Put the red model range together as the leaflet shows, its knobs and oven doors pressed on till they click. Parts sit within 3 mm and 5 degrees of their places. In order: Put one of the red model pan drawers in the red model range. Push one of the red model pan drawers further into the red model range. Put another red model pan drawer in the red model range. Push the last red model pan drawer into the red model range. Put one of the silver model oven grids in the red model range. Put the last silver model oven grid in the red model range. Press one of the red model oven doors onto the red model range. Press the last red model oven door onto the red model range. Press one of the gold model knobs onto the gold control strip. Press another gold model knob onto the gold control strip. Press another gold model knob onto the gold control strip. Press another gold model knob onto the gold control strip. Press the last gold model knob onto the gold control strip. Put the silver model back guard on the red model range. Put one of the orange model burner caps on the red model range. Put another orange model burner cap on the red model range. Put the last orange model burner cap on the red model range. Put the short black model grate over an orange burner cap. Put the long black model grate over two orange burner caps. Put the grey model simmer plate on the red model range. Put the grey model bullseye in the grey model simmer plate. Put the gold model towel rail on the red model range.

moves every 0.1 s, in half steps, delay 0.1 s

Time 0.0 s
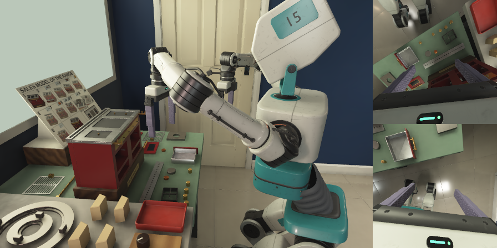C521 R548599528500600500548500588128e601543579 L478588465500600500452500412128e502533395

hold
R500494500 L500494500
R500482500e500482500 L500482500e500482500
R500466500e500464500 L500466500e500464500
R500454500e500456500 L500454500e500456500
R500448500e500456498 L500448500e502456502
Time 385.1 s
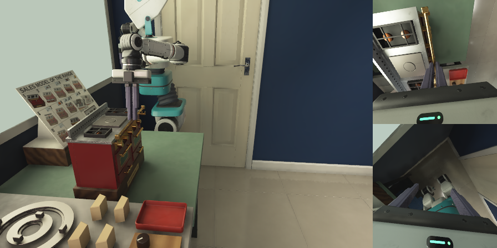C521 R405570691500600500579500561104e411503766 L451576459497597476599500488007e493527537

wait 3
L500498500
L502496500
hold
L500498500
hold
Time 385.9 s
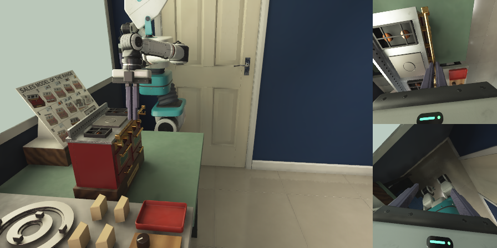C521 R405570691500600500579500561104e411503766 L452575459497597476599500488007e493527537

hold
L500500500
L500502500
L500504500500502502500
L498506498
L498508498e498514496
L498510500e498512496
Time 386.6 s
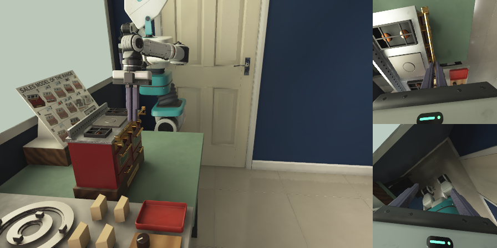C521 R405570691500600500579500561104e411503766 L451577459496597476599501487007e493528537

L500510500
L502508500
L502510500
L500512500
L500510500
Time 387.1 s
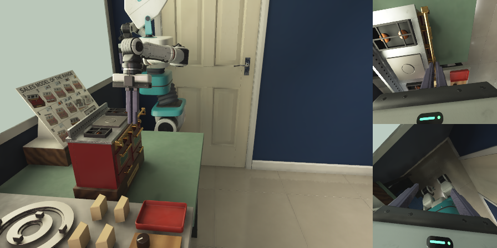C521 R405570691500600500579500561104e411503766 L451580459496597477599501487007e493530536

L500512500
L500500500500500500500
hold
hold
hold
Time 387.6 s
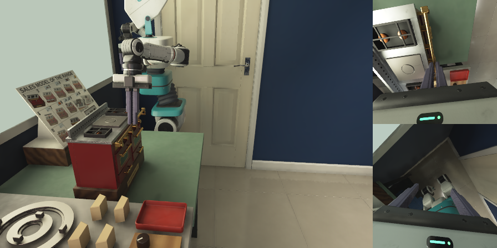C521 R405570691500600500579500561104e411503766 L451580459496597476599501487007e494530537

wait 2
L502496500
L502492500
L502494502502500502500
L502498504
hold
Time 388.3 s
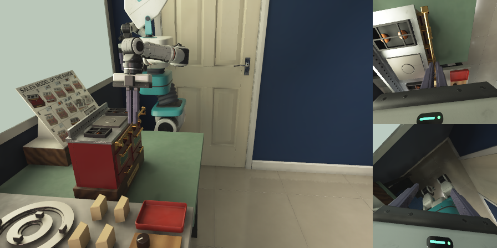C521 R405570691500600500579500561104e411503766 L451579459495597477599502487007e494530537

hold
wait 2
L500500500
L500504500
L500508502
L500508502500498498500
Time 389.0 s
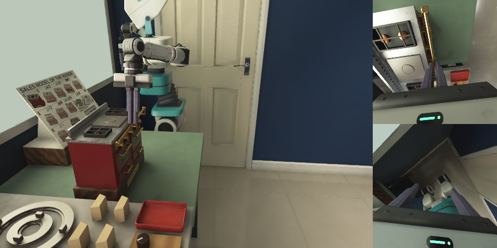C521 R405570691500600500579500561104e411503766 L452579459495597477599502487007e494530537

L500500500500500500500
hold
hold
hold
hold
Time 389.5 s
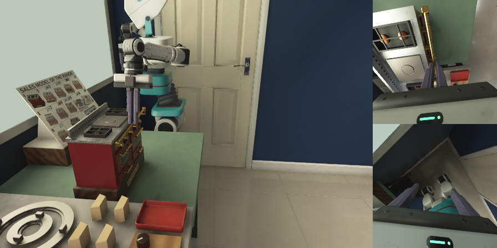C521 R405570691500600500579500561104e411503766 L452580459495597476599502487007e494530537

hold
L500494500500500498500
L500490500
L498494496
L498500494
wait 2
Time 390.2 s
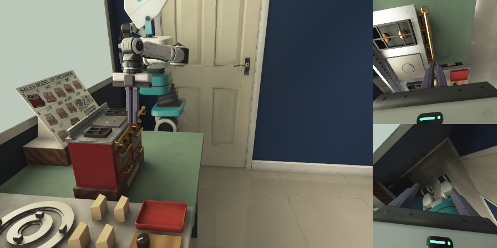C521 R405570691500600500579500561104e411503766 L451579458496597476599501487007e493529537

L500498500
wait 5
L498500500
hold
hold
hold
hold
L500500502
L500504502
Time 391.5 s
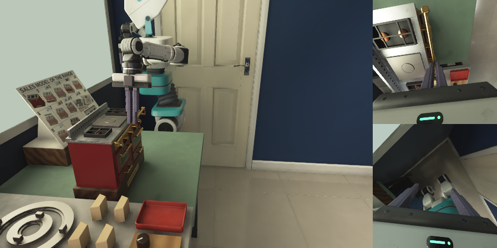C521 R405570691500600500579500561104e411503766 L451579458496597476599501487007e493529536

L500506500
L502508500
L502510500
L500500500
hold
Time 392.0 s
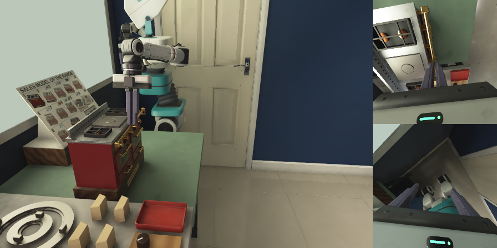C521 R405570691500600500579500561104e411503766 L451580458495597476599502487007e493530537

hold
hold
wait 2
L502496502
L502492502
L500492502
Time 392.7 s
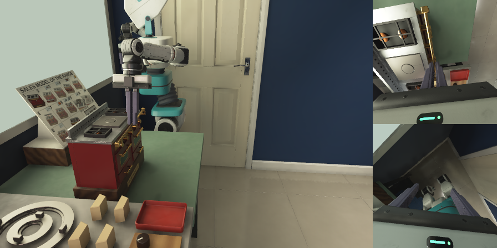C521 R405570691500600500579500561104e411503766 L451580458496597476599501487007e493529537

L498498504
L500500504
hold
hold
hold
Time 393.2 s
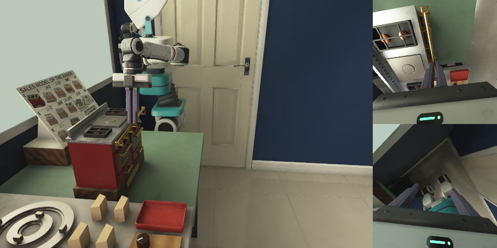C521 R405570691500600500579500561104e411503766 L451579459496597476599501487007e494529537

hold
L500500500
L500504500500498500500
L500508498
L498508498
L500510500
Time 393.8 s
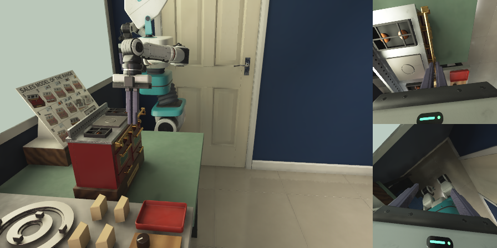C521 R405570691500600500579500561104e411503766 L451580459496597476599501488007e494529537

L500512500
L500500500
hold
hold
hold
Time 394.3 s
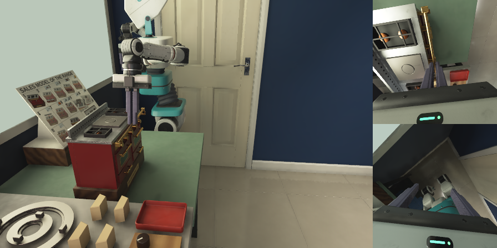C521 R405570691500600500579500561104e411503766 L451580459496597476599501488007e494529537

hold
hold
L500496502
L500494502
L502494500
L504498498500502502500
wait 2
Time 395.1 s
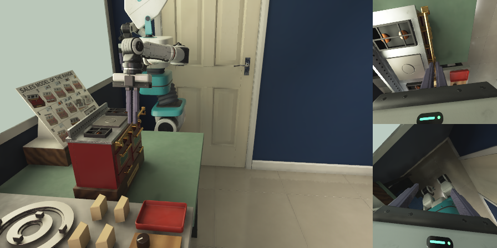C521 R405570691500600500579500561104e411503766 L451579459495597477599502487007e494529537

hold
hold
L502500500
L502504500500498498500
L502506500
L500508500
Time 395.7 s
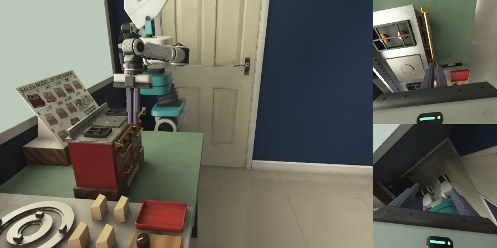C521 R405570691500600500579500561104e411503766 L452580459495597476599501487007e494529537

L502512500
L500500500
hold
hold
L502500500
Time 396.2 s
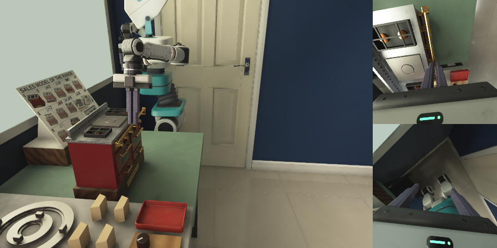C521 R405570691500600500579500561104e411503766 L451580459496597476599501487007e494529537

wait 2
L502496502
L502492502
L502492504
L500498506498498500500
L500500506
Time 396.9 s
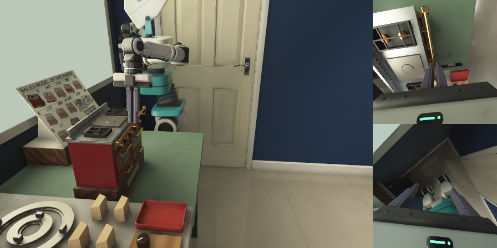C521 R405570691500600500579500561104e411503766 L452579459496597477599501487007e494528537

L500500502500498500500
L502498500
hold
hold
hold
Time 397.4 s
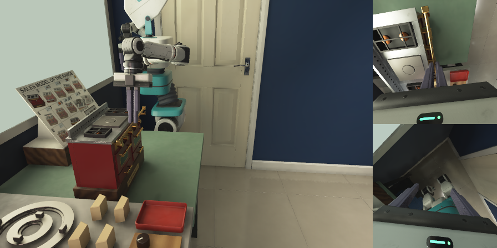C521 R405570691500600500579500561104e411503766 L452579460496597477599501488007e494528538

L500500500
L500502500
L500504500
L502508500
L502510500
L502510500
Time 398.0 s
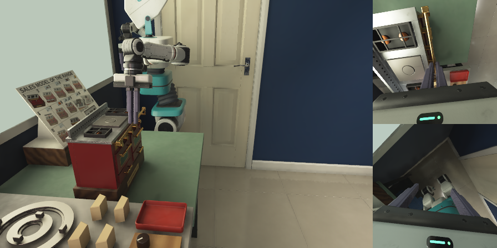C521 R405570691500600500579500561104e411503766 L451580460496597476599502488007e495529538

L500500500500500500500
hold
hold
L502500500
hold
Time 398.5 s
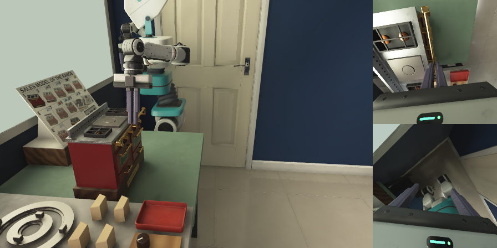C521 R405570691500600500579500561104e411503766 L451580460495597476599502488007e495529538

hold
L502498500500500498500
L502496500
L502494498
L500492496
L499496492
L499500490500500500500
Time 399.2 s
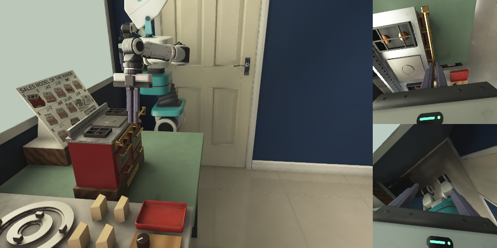C521 R405570691500600500579500561104e411503766 L452579459496597476599501487007e494528538

L501500492
L500500496
hold
L500498500
hold
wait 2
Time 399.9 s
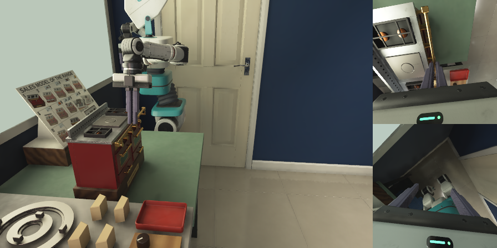C521 R405570691500600500579500561104e411503766 L451579458496597476599501487007e493528537

L500500500
L500502500
L500506500
L500508500
L500510500
L500500500
hold
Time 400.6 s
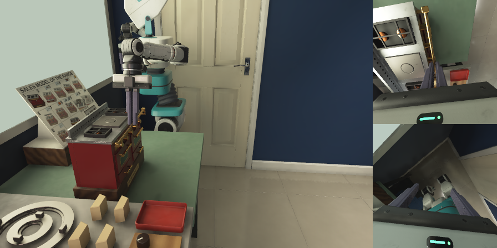C521 R405570691500600500579500561104e411503766 L451580458496597476599501487007e493528536

hold
hold
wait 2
L500496500
L500494502
L500494504
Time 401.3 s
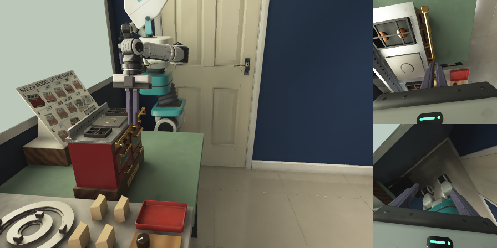C521 R405570691500600500579500561104e411503766 L451579458496597476599501487007e493528537

L500496506
L497498508
hold
hold
L500500502
hold
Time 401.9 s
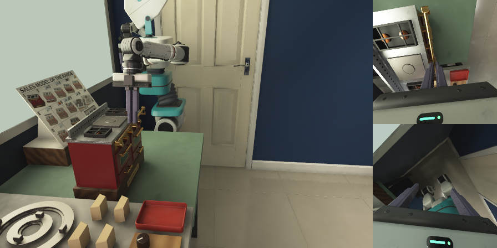C521 R405570691500600500579500561104e411503766 L451579459496597476599501487007e494528537

hold
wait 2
L500502500
L498506500
L498508500
L500508500
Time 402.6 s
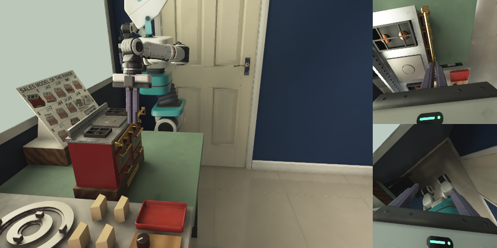C521 R405570691500600500579500561104e411503766 L451580459496597476599501488007e494528537

L500512500
L500500500
hold
hold
hold
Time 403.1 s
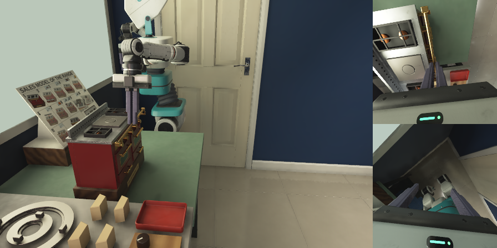C521 R405570691500600500579500561104e411503766 L451580459496597476599501487007e494528537

hold
hold
L500496500
L500492500
L502494498
L504498496
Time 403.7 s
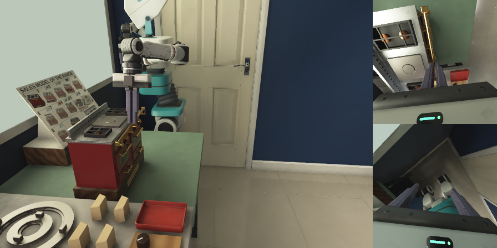C521 R405570691500600500579500561104e411503766 L451579459496597476599501487007e494527537

L504500496
hold
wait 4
L504498500
hold
L502498500500498500500
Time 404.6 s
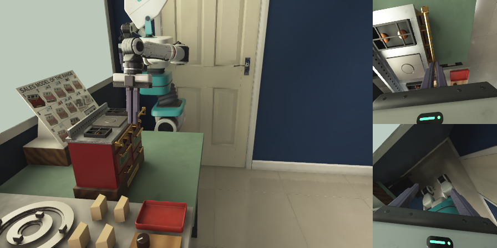C521 R405570691500600500579500561104e411503766 L452579458496597476599501487007e494527537

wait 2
L502500500500498500500
L502502500
L502504498
L502508498
L502510500
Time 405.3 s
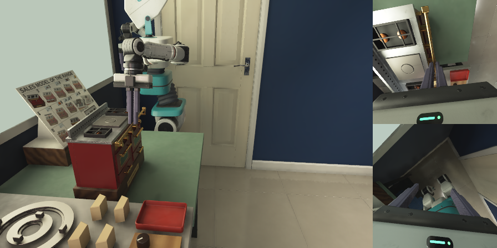C521 R405570691500600500579500561104e411503766 L452579458495597476599502487007e494528537

L500500500500500500500
L500500500500498500500
hold
hold
hold
hold
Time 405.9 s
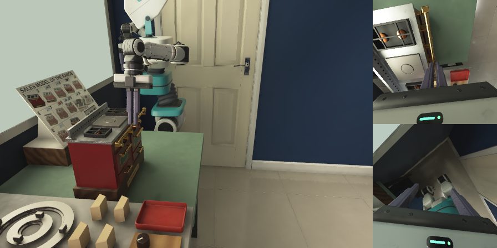C521 R405570691500600500579500561104e411503766 L452580458495597476599502487007e494528537

L502498500
L502494500
L502492500500498498500
L502494502
L502498506498496498500
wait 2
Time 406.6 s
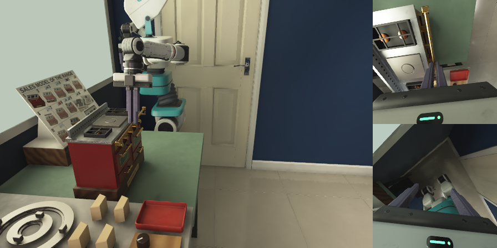C521 R405570691500600500579500561104e411503766 L452579459496597476599501487007e494527537

hold
hold
L502502500
L504504500
L504508500502498500500
L502510500
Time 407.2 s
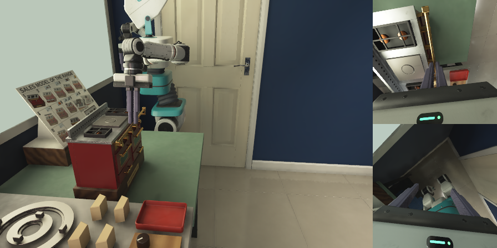C521 R405570691500600500579500561104e411503766 L452579459496597476599501487007e494527538

L502512500
L500500500500498500500
hold
hold
hold
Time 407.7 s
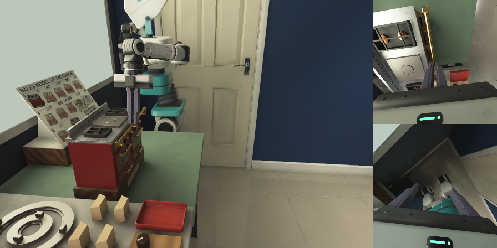C521 R405570691500600500579500561104e411503766 L452580459495597476599502487007e494527538

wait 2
L502498500
L502494500
L500494498
L498494496
L496496496
L496500496
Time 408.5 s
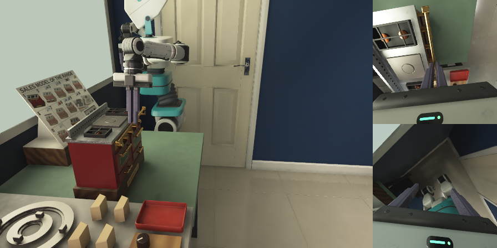C521 R405570691500600500579500561104e411503766 L451579459495597477599502488007e494527537

hold
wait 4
L498498502
hold
L498498500
hold
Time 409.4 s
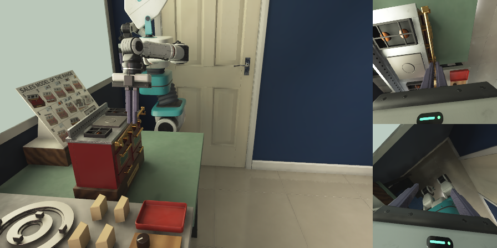C521 R405570691500600500579500561104e411503766 L451579458496597476599502488007e493527537

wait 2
L500502500
hold
L500506502500502500500
L500508502
L500510500
